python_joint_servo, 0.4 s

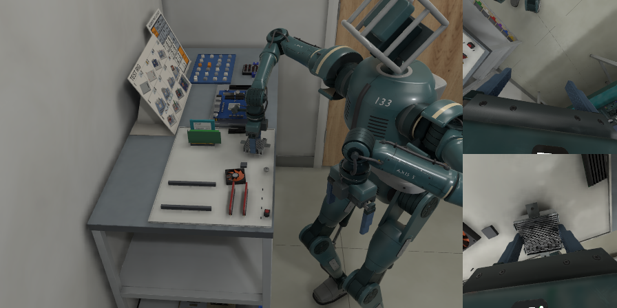R joints 67 91 -88 132 -104 75 89, 287 -360 884, 0 -1 -100, -72 -69 1, 70. L joints 106 58 -84 108 105 -106 53, 413 262 1115, 0 0 -100, 0 100 0, 110. Torso joints 408. Base. Camera 1015 811 1916, -37 -70 -62, -87 50 -4
right.servo_j([1.166, 1.590, -1.531, 2.300, -1.818, 1.303, 1.553])
right.gripper.move(0.070)
left.servo_j([1.858, 1.007, -1.472, 1.888, 1.831, -1.844, 0.925])
left.gripper.move(0.110)
torso.move(0.408)
base.move(0.000, 0.000, 0.000)

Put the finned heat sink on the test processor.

right.servo_j([1.178, 1.601, -1.513, 2.312, -1.798, 1.324, 1.552])
right.gripper.move(0.060)
left.servo_j([1.858, 1.008, -1.471, 1.889, 1.831, -1.843, 0.925])
